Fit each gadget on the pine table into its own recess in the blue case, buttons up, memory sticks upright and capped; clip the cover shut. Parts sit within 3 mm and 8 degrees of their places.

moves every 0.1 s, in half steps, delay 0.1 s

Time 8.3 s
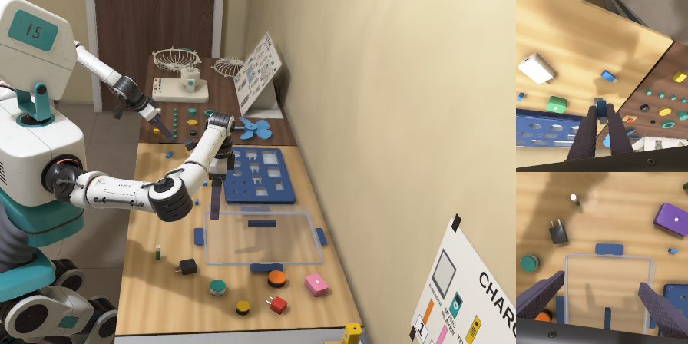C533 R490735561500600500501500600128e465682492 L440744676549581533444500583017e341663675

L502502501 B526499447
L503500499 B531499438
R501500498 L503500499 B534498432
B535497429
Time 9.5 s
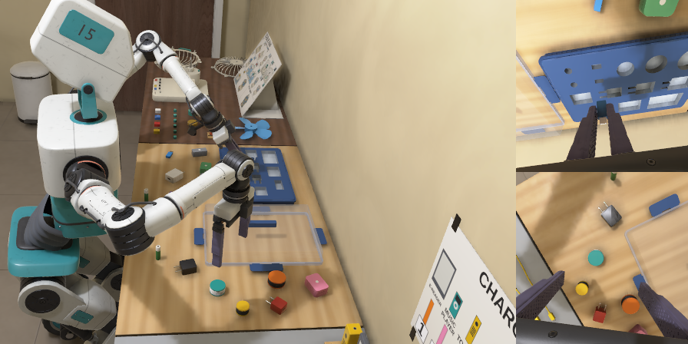C533 R502735513500600500547500588128e447682463 L512745638558581507488500599017e423663683

hold
hold
hold
R500502500
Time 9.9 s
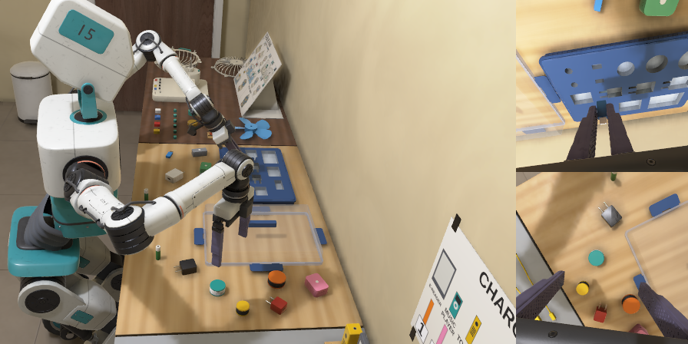C533 R502735513500600500547500588128e447682463 L511745638558581507488500599017e423663683

hold
hold
L500484500
L501476503
L501500503
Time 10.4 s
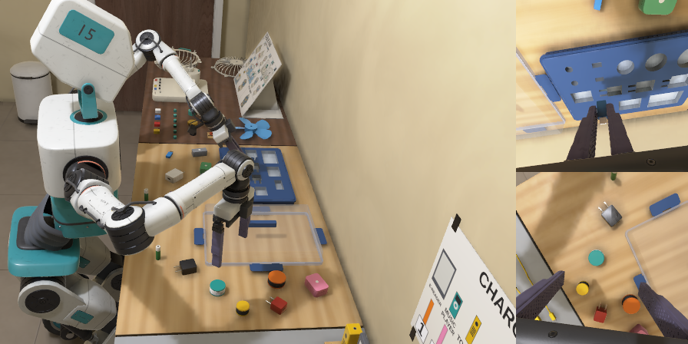C533 R502735513500600500547500588128e447682463 L511743638558581507489500599017e422662683

L502536501
L502558501
L500564500
L500554500
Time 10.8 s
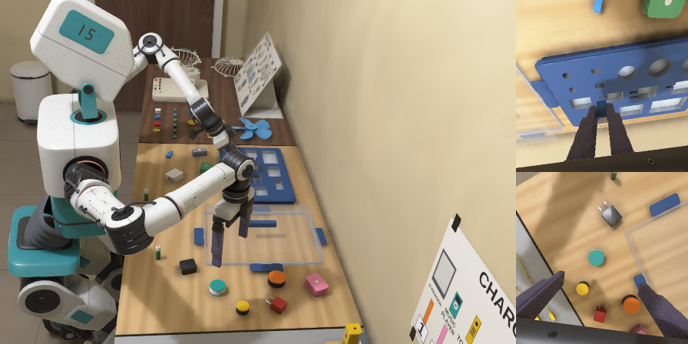C533 R502735513500600500547500588128e447682463 L512751638558581507488500599017e424665683

L500538500
L500518500
L498506499
hold
